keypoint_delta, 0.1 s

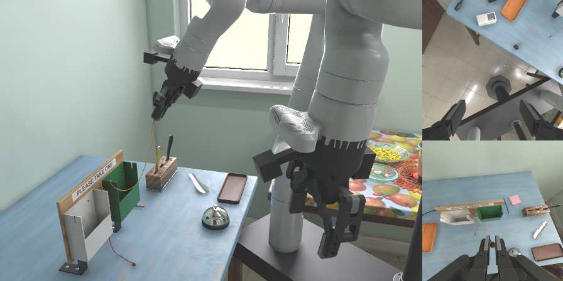R -124 296 884, -49 85 21, 39 0 92, 9. L 133 313 436, -10 99 6, -24 -8 97, 85. Camera 686, 0 39 92, 100 1 0

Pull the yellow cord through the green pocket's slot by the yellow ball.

R485487550500498504496498496 L500500500
